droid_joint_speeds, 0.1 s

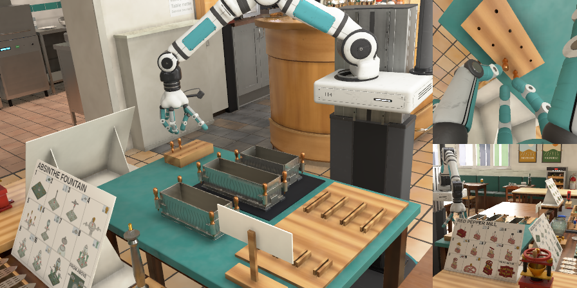R joints 55 48 78 0 54 -47, 428 -524 959, 0 0 -100, 99 -13 0, 24, tips 0 -20 147, 112 -36 129, 11 16 146, -12 16 147, -113 -37 129. Torso joints 745. Base. Camera 1520 599 1497, -70 -61 -37, -62 78 -9

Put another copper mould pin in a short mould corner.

[-0.01, 0.11, -0.02, 0.00, -0.09, 0.01, 0.85, 0.000, 0.000, 0.000, 0.000, 0.000, 0.000, 0.000, 0.000, 0.000, 0.000, 0.000, 0.000, 0.000, 0.000, 0.000, -0.001, 0.000, 0.000, 0.00]
